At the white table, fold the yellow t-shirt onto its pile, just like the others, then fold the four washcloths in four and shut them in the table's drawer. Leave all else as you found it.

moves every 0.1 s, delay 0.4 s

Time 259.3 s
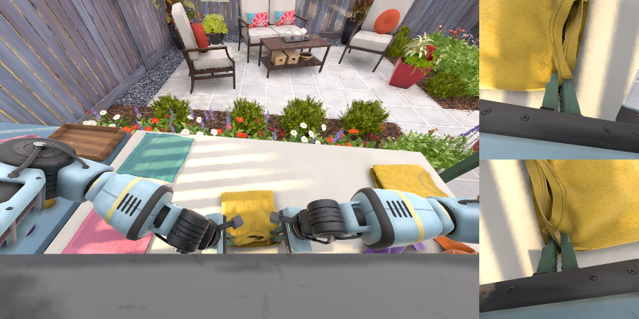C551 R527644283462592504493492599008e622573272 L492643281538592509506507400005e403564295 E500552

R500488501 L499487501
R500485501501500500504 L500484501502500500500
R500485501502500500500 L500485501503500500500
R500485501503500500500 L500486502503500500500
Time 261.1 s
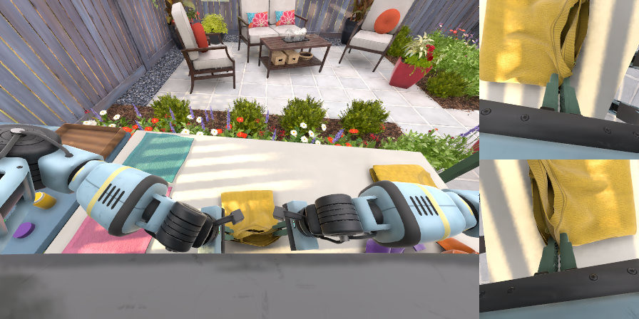C551 R527632284462592511494486599005e624568272 L492631282537592515506514401005e402557296 E500552

R499476513506500500500 L498476513505500501500
R499476515506500500500 L499476515505500501500
R499477516505500500500 L499477516505500500500e497479499
R499477517505500501500e500484505 L499477517505500500500e497478498
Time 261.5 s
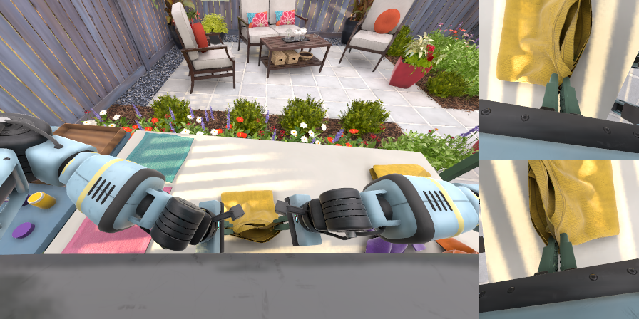C551 R527623288461591517494479598005e625564273 L491622286536590522506521403005e401549297 E500552

R499477517505500500500 L499478517505500500500e496480497
R499478517504500500500 L499478517505500500500
R498478518504500500500 L499478518505500501500
R499478518505500501500 L499478518504500501500
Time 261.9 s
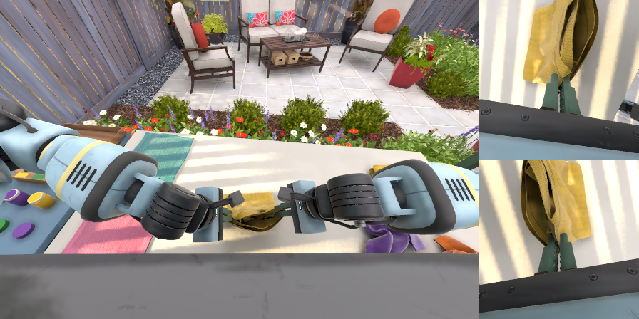C551 R526612295461589524494471596005e624558275 L491611293536589529506529404005e400540296 E500552

R499478518505500501500 L499478518504500500500
R499478518504500500500 L499478518504500500500
R498479517504500500500 L499479518504500500500
R499483514503500500500 L499483515504500500500e498487496
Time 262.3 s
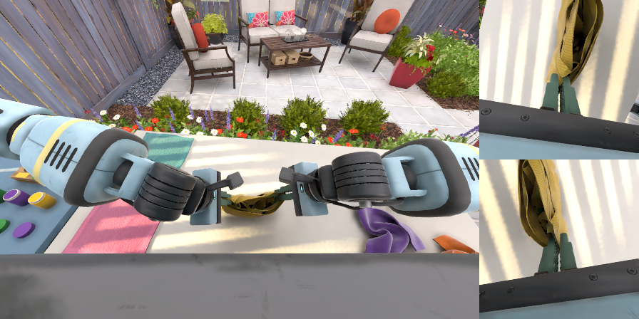C551 R526602303461587530494465593005e624553277 L491602300535587535506536407005e398533295 E500552

R499488510502500500500 L499489510
R500493506 L500494505
hold
hold
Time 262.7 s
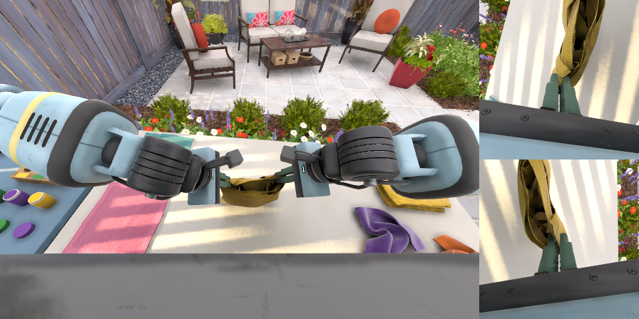C551 R525593310460585535494459591005e623549279 L490592308535585540506541409005e396527293 E500552

L500500500
hold
hold
hold
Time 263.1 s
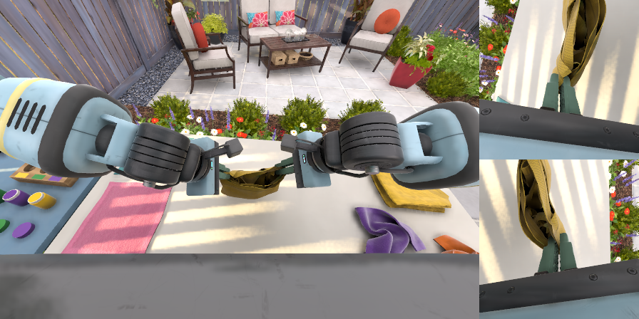C551 R525590312460584536494458591005e623548279 L490590310535584541506542409005e396526292 E500552

hold
hold
hold
hold
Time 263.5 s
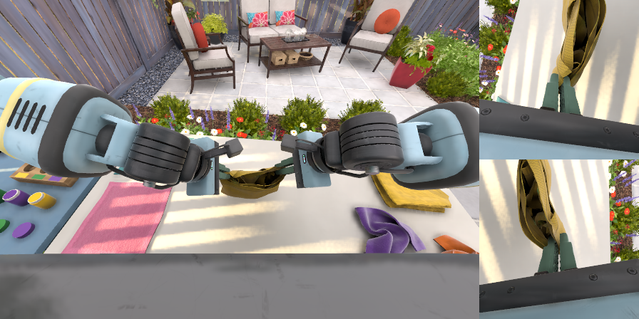C551 R525590312460584536494458591005e623548279 L490590310535584541506542409005e396526292 E500552

hold
hold
hold
hold
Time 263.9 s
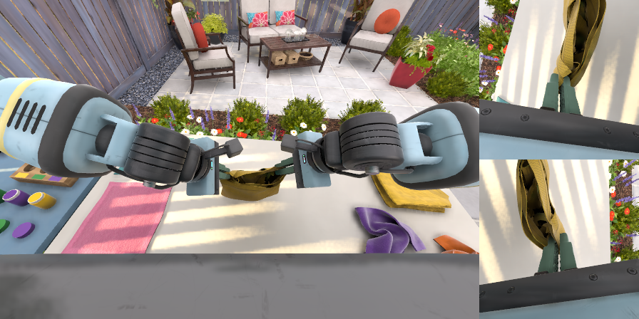C551 R525590312460584536494458591005e623548279 L490590310535584541506542409005e396526292 E500552

hold
hold
hold
hold
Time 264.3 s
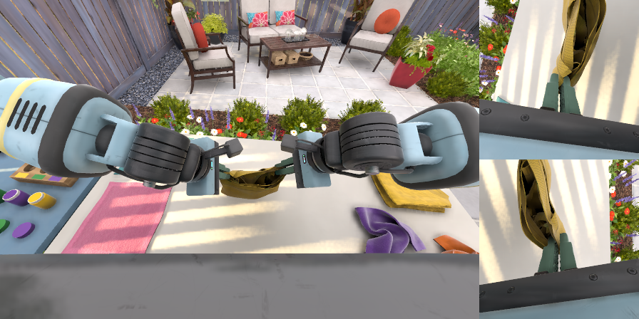C551 R525591312460584536494458591005e623548279 L490590310535584541506542409005e396526292 E500552

hold
hold
hold
hold
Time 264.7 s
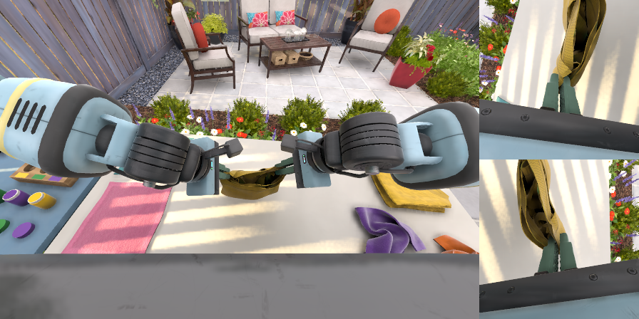C551 R525591312460584536494458591005e623548279 L490590310535584541506542409005e396526292 E500552

hold
hold
hold
hold
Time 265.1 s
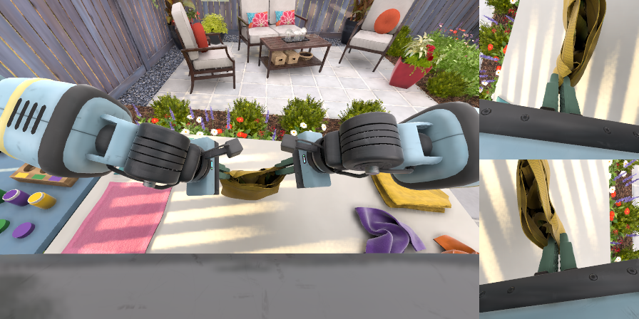C551 R525591312460584536494458591005e623548279 L490590310535584541506542409005e396526292 E500552

hold
hold
hold
R495498505501497500500 L496498501501497500500
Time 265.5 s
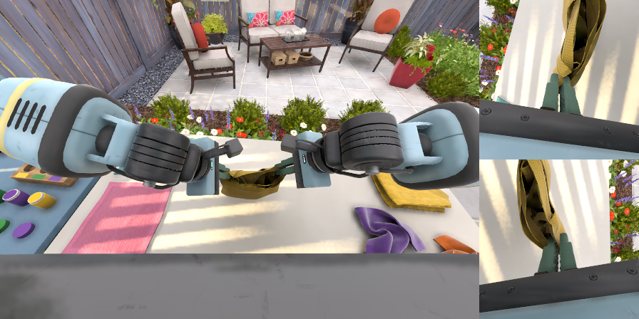C551 R525591312460584536494458591005e623548279 L490590310535584541506542409005e396526292 E500552

R489496510501494500500 L491496501501493500500
R483494516501490499500 L487494501501490499500
R479493520502487499500 L485493501502487499500
R478492521502486499500 L484493502502486500500
R478492521502487499500 L485493502501486500500e499492497
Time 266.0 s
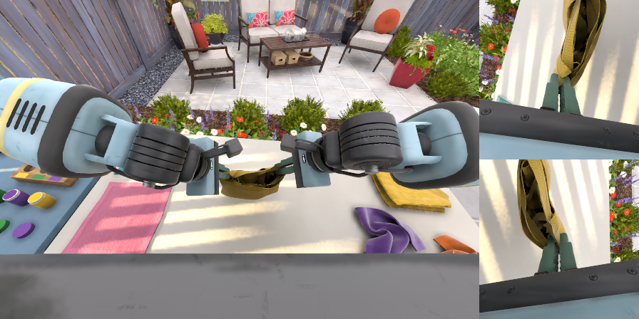C551 R524590314459584536491458590005e621548281 L489589310534584543509543410005e395525292 E500552

R479492520502487499500 L487493501501486499500
R480492519502486499500 L487493501502486499500
R480493518502486499500 L488494501502486500500
R480493517502486499500 L490493501501486500500
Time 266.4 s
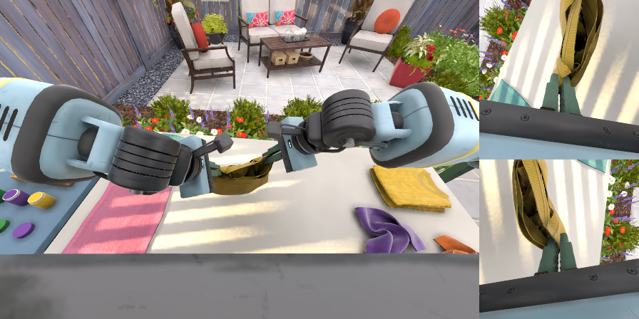C551 R515587322454584529474456586005e613546288 L482586311526583550526544414005e394524290 E500552

R482494516502486499500 L491493501501486499500
R482494515502487499500 L492494502502486499500
R483494513502487499500 L493495501502486500500e510491504
R484495512502486498500e479496510 L493495501501486500500
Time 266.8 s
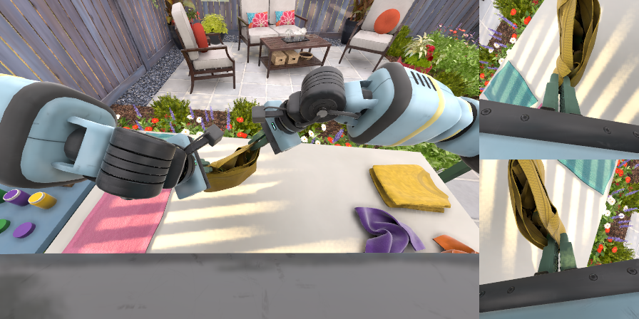C551 R506584331450584521456455578005e604545294 L477584311515581556544546422005e395522290 E500552

R484496511502486499500e479495509 L494495501501486500500
R484495509502487499500e479497508 L496494501502486499500
R486497507502487499500 L497496500502486499500
R487496506502486499500 L497496500501486500500
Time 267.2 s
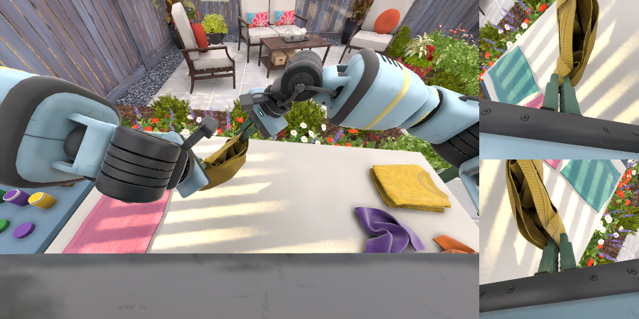C551 R498581337448585513441454566005e595544298 L473581311504580560559547434005e398519291 E500552

R487496505502486500500 L498497500501486500500
R487496505502486500500 L500497500502486500500
R487497505502486500500 L501497500502486501500
R488496504502486500500 L502497500501486501500e522489504
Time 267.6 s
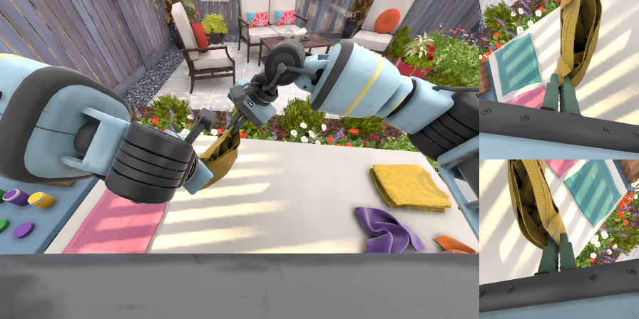C551 R492580341448585504428453551005e586544302 L472579311491579561572547450005e404517294 E500552

R488497504502486500500 L503497500501486500500e524480499
R488497503502486500500 L505496500501486500500e525479498
R489497502501486500500 L506497499501486500500e525479497
R490496503501487501500 L507497500502486501500e528479496
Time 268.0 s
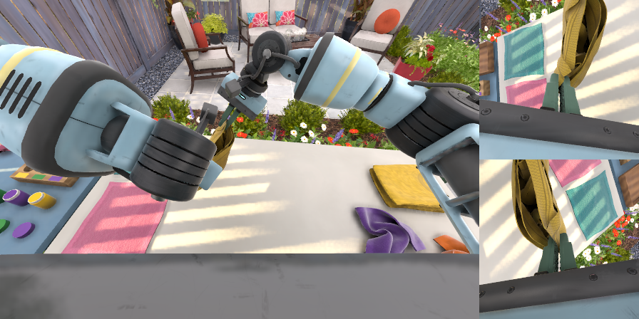C551 R486578343448585495419452533005e577544304 L472578311478577560581548467005e413515296 E500552

R490499503501486500500 L508499500502486501500e527484497
R491497503502486500500 L509497500501486500500e526489497
R491497502502486500500 L510497500501486500500e526489496
R492499501502486500500 L511499500501486501500e530490495
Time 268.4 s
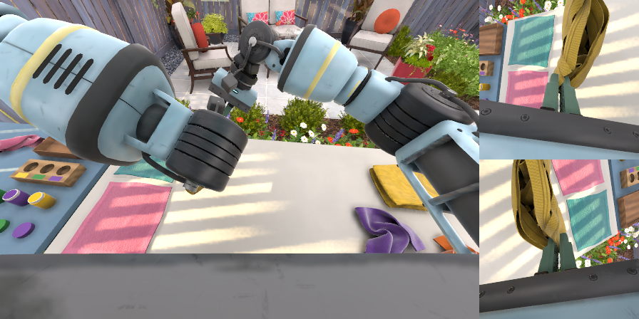C551 R481576344449585486414451514005e567544305 L474576311466576555586549486005e424506295 E500551

R493500501502486500500 L513499499502486501500e528495497
R494498501502487501500 L514498499502487500500e524500499
R495499500501489500500 L512499500501490500500e520499498
R496499500501492500500 L509499500501493500500e516496496
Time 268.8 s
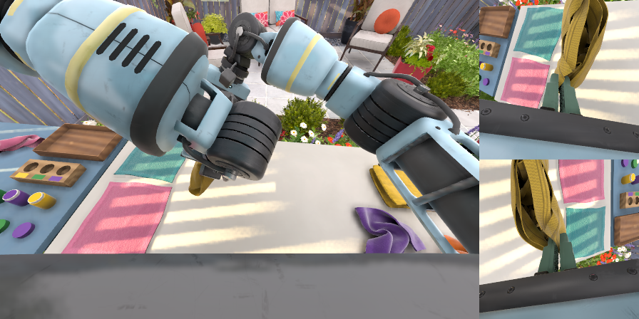C551 R477575345453585477413450495005e556542305 L478575311454575548587550505005e436501293 E500551

L505500500501496500500
R500500500500499500500
L500500500
R499500500
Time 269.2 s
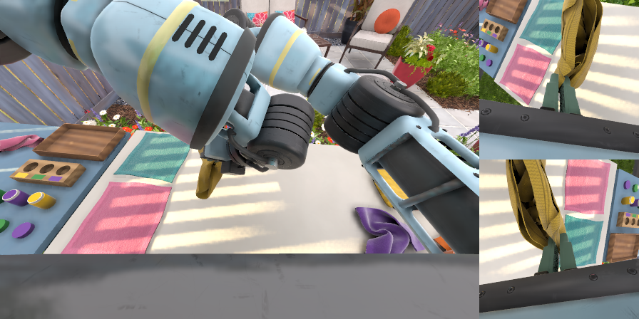C552 R475575345457585471416450478005e547540303 L484574311446574541584550521005e445500292 E500552

hold
hold
B501497495
B501491487
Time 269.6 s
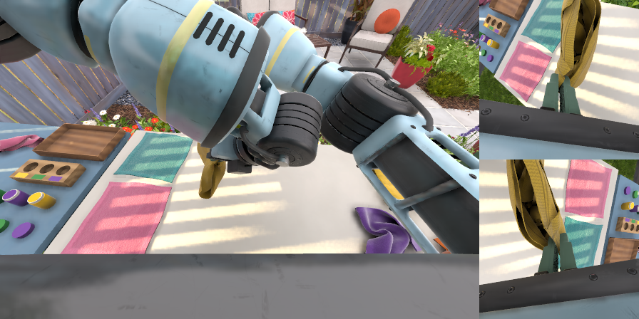C551 R475575345457585470417450476005e547540303 L484574311445573540583550523005e446500292 E500552

B502483477
B503477468
B503472461
B503469456
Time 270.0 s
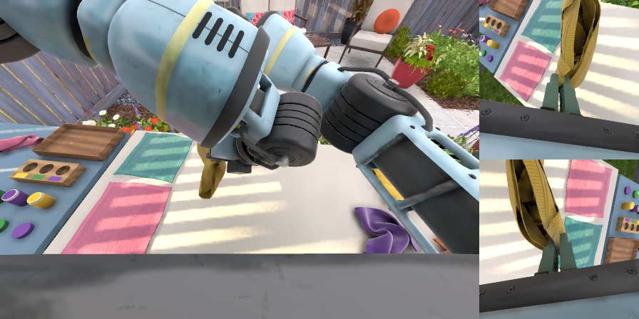C551 R475575345458585470417450476005e549540303 L484574311445574540584550523005e448500292 E500552

B503467453
B503467453
B503468455
B503471459
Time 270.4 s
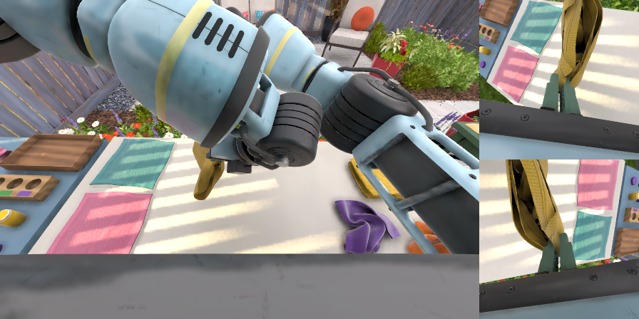C552 R474575345457585470417450476005e550540303 L484574311445573540583550523005e449500293 E500552

B502476465
B502482474
B501489484
B501495493
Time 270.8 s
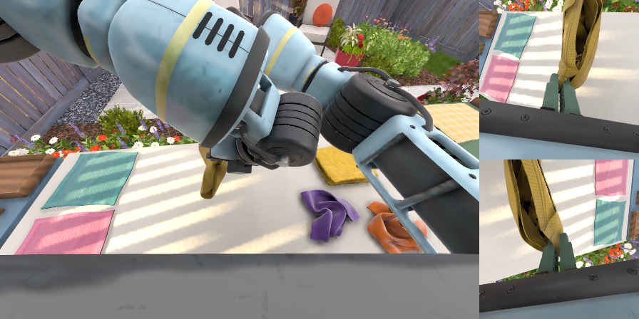C552 R474575345457585470417450476005e549540303 L484574311445573540583550523005e448500293 E500552

B501497499
B503493501
B505487500
B507481500
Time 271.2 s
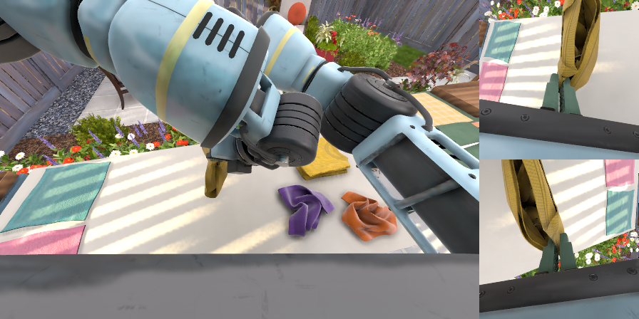C552 R474575345457585470417450476005e546540303 L484574311445573540583550524005e446500292 E500552

B508477500
B510473500
B511469500
B512466500
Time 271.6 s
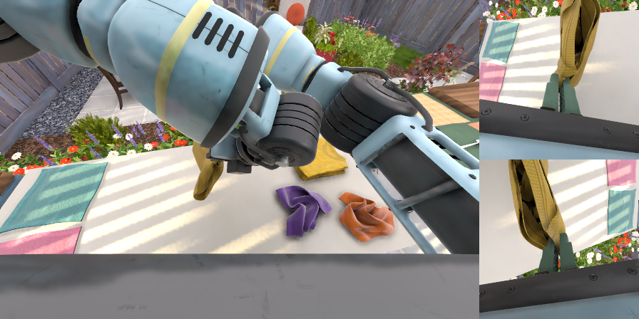C551 R474575345458585470417450476005e548540304 L484574311445574540584550523005e448500292 E500552

B513465500
B513464500
B513464500
B513465500
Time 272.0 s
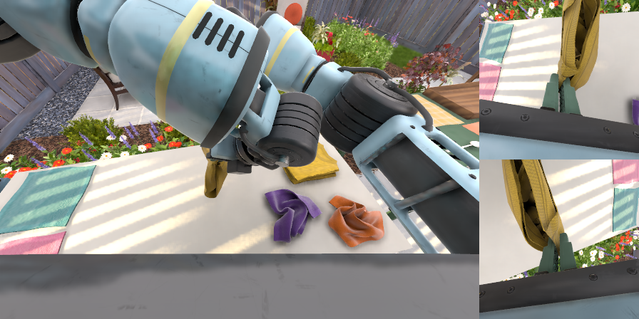C551 R475575345458585470417450476005e549540304 L484574311445573540584550523005e448500293 E500552

B512466500
B511468500
B510472500
B509476500
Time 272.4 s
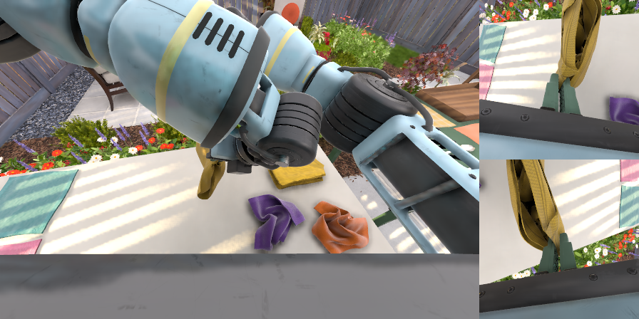C551 R474575345457585470417450476005e549540304 L484574311445573540583550523005e448500293 E500552

B507481500
B506485500
B504490500
hold
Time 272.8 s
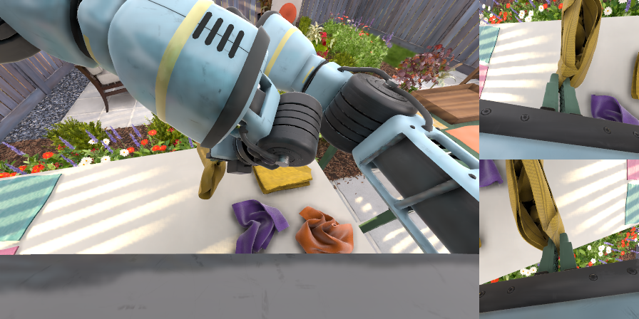C551 R474575345457585470417450476005e547540304 L484574311445573540583550523005e447500292 E500552

B500499500
B500499500
B501498500
B501497500
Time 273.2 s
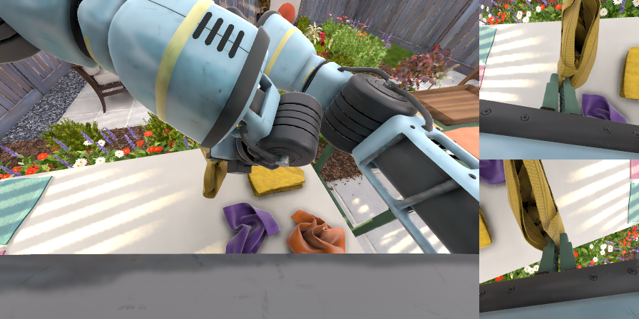C552 R474575345457585470417450476005e546540303 L484574311445573540583550523005e445500292 E500552

B502496500
B502495500
B502494500
B502494500
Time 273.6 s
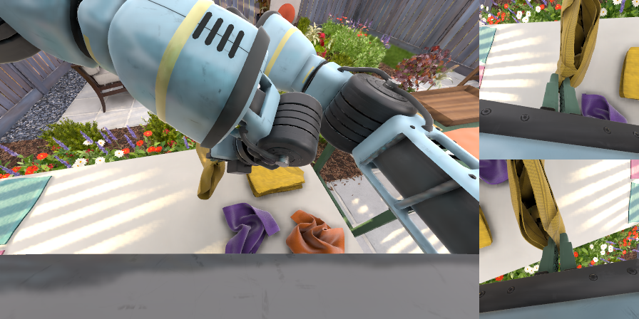C551 R474575345458585470417450476005e547540304 L484574311445573540583550523005e446500292 E500552

B502493500
B503493500
B503492500
B503492500
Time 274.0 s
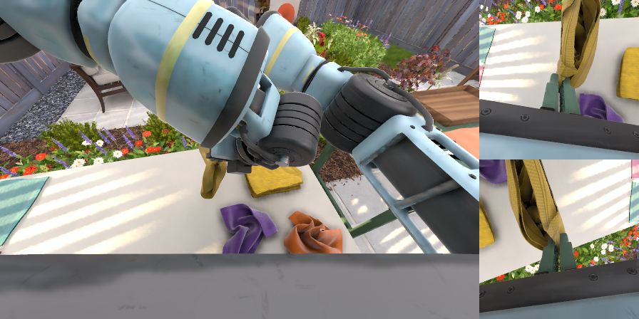C551 R474575345457585470417450476005e547540303 L484574311445573540583550523005e446500292 E500552

B503491500
B503491500
B503490500
B504490500
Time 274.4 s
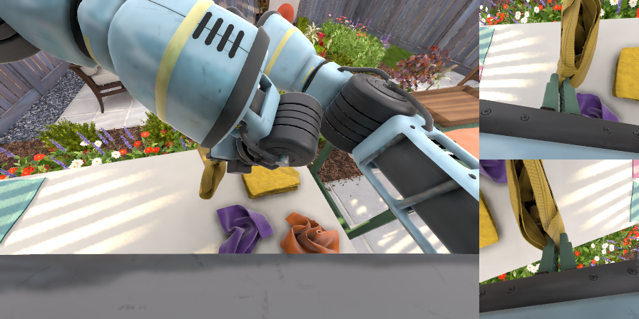C552 R474575345457585470417450476005e547540303 L484574311445573540583550523005e446500292 E500552

B504490500
B504490500
B504490500
B503490500
